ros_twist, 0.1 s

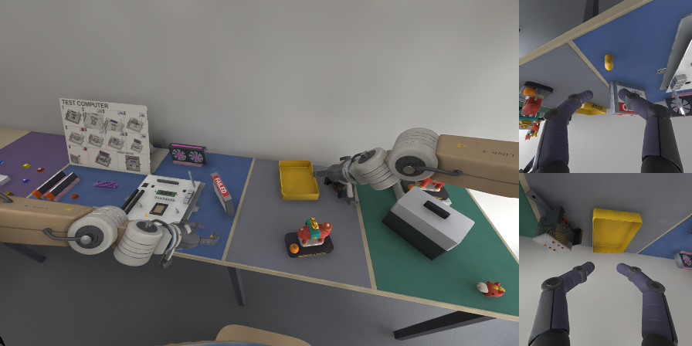R 583 -112 200, 63 24 -74, -30 95 5, 33, tips 0 -25 146, 0 25 147. L 372 229 100, 58 -23 -78, 36 93 0, 38, tips 0 27 146, 0 -27 146. Base. Camera 97 16 662, 69 13 -71, 18 -98 0

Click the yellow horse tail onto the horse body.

right_twist: {linear: {x: 0.055, y: -0.008, z: 0.000}, angular: {x: -0.01, y: 0.05, z: 0.02}}
right_gripper: {position: 0.033}
right_thumb: {thumb_x: 0.000, thumb_y: 0.000, thumb_z: 0.000}
right_index: {index_x: 0.000, index_y: 0.000, index_z: 0.000}
left_twist: {linear: {x: 0.001, y: 0.020, z: -0.039}, angular: {x: -0.03, y: -0.06, z: 0.44}}
left_gripper: {position: 0.038}
left_thumb: {thumb_x: 0.000, thumb_y: 0.000, thumb_z: 0.000}
left_index: {index_x: 0.000, index_y: 0.000, index_z: 0.000}
cmd_vel: {linear: {x: 0.000, y: 0.000}, angular: {z: 0.00}}
